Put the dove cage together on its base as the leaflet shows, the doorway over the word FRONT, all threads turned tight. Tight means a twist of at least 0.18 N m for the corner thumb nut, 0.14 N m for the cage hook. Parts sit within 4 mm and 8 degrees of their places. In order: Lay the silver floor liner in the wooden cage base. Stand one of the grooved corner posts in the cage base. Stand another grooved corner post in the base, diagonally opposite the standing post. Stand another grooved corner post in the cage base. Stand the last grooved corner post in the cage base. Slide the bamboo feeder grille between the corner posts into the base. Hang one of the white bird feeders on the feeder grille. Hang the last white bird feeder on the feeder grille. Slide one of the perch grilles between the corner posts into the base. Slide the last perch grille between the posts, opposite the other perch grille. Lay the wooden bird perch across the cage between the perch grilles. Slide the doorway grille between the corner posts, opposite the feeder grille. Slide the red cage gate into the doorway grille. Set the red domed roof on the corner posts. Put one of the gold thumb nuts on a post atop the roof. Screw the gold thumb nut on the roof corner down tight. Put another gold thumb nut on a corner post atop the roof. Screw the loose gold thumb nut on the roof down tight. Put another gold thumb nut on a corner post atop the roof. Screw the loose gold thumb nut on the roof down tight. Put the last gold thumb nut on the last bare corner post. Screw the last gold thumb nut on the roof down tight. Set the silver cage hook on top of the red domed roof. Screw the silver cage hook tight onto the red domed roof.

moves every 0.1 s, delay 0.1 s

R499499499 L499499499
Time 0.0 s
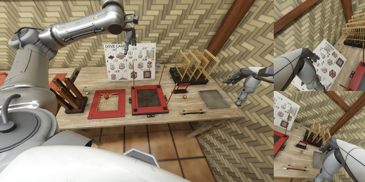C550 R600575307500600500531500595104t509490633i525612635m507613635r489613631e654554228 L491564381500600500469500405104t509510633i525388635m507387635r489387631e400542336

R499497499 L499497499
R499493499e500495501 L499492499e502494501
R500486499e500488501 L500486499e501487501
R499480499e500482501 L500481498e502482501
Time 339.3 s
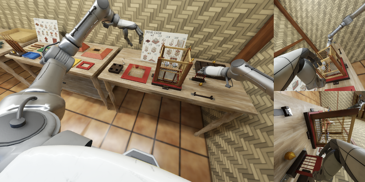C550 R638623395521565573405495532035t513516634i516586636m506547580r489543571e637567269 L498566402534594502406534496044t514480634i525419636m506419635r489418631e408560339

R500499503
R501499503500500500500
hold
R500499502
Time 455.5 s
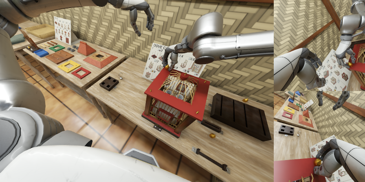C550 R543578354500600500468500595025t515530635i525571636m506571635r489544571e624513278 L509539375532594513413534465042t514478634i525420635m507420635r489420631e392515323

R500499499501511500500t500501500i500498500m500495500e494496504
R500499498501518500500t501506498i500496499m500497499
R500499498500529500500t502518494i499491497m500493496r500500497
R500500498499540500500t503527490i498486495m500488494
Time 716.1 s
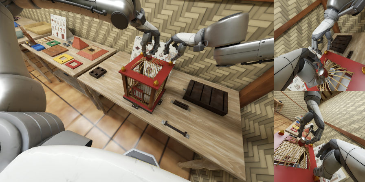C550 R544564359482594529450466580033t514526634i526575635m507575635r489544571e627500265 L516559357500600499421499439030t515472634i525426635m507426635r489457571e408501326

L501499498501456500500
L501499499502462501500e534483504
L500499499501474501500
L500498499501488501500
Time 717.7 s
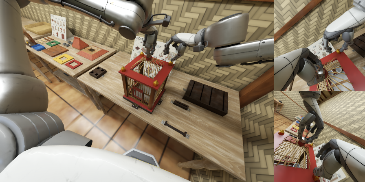C550 R543564359482594529450466580033t514526634i526575635m507575635r489544571e626500265 L516560357499600500453500412017t516466634i526432635m507433635r489457570e414498328

L499498499499546499500t503470487r500500497
L499498500499544499500t503470488r500500497
L500498500500543499500t503471488r500500497
L500498500500544500500t503471487r500499497
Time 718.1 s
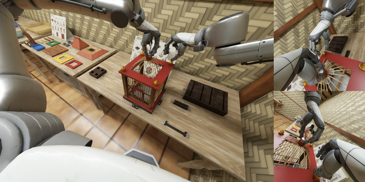C550 R544564359482594529450466580033t514526634i526575635m507575635r489544571e627500265 L516560357499600500408499461016t516465634i525433635m506433635r489457566e406503327

L500498500499545500500t503471488r500499497
L500498500499546500500t502471488r500499497e525523522
L501498500499548500500t502472489i498515495r500499498
L501498499500548501500t502472489
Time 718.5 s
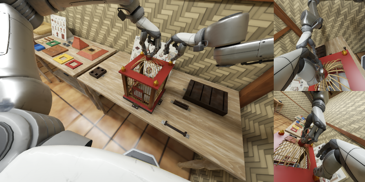C550 R544564359482594529450466580033t514526634i526575635m507575635r489544571e626500265 L516560357500600501407500536016t516465634i525433635m506433635r489455562e415514336

L501498499500547501500t502472488m500516493r499498499e545517520
L501498499499542501500t502472489
L500498498499533501500t502472489m500515494
L499498497500519501500t502473489
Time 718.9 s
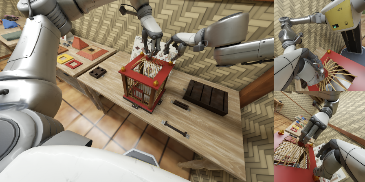C550 R543564359482594529450466580033t514526634i526575635m507575635r489544571e626499265 L516560357501600500442501581015t516465634i526432636m506434635r489454560e427520341

L499498497t502473489m500513493
Lt502474490m500512494
L498498497500501501500t502474490i497515494m500511494
Lt501474490
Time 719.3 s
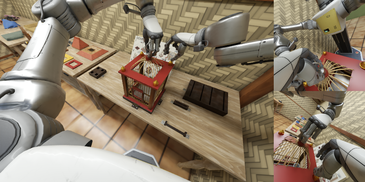C550 R543564359482594529450466580033t514526634i526575635m507575635r489544571e626499264 L516560357501600500456500590016t516465634i526432636m506435635r488453560e432521343

L499499498500500500500t501475491m500511495
Lt501475490
Lt501475490
Lt501474490
L500499499500500500500t501474490
Lt501474490
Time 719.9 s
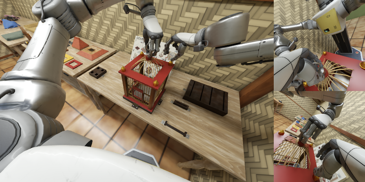C550 R543564359482594529450466580033t514526634i526575635m507575635r489544571e626500265 L516560358501600500456501590016t516465634i526432635m506435635r488453560e432521343

Lt501475490
Lt501475490
Lt501476491i498515495m500510495
Lt500488497i499507498m500505498
L499499498t500501500i499500500m500500501
Li499499500m500499500
Li500499500
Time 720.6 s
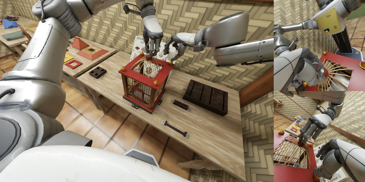C550 R543564359482594529450466580033t514526634i526575635m507575635r489544571e626500265 L516560358501600500456501590019t516467634i526431636m506434636r488453560e432521343

Lt500500499i500499500m500499500
Lt500501500i500499500m500498500
Lt499504500i500495500m500493500r500501501
Lt499508500i500492499m501488499r500502505
Lt498510500i500490500m501487500r501503507
Lt498511500i500490500m501489500r501502507
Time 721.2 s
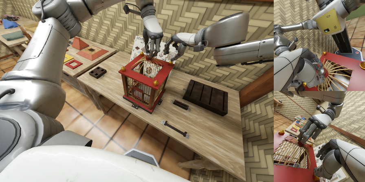C550 R543564359482594529450466580033t514526634i526575635m507575635r489544571e626500265 L516560358501600500456501590030t515472634i526425635m506427635r489455562e432521343

Lr500501506
Li500497500r500500504
hold
hold
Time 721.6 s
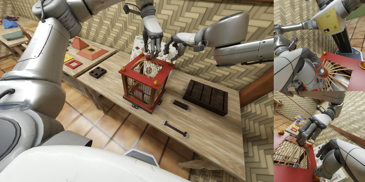C550 R543564359482594529450466580033t514526634i526575635m507575635r489544571e626500265 L516560358501600500456501590051t513482634i526415635m507416635r489457570e432521343

hold
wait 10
R509494496499502499500t500498500i500503500m500503500
R520488492498504499500t499494500i500506500m500506500
R531482488497506499500t499491500i500509500m500509500
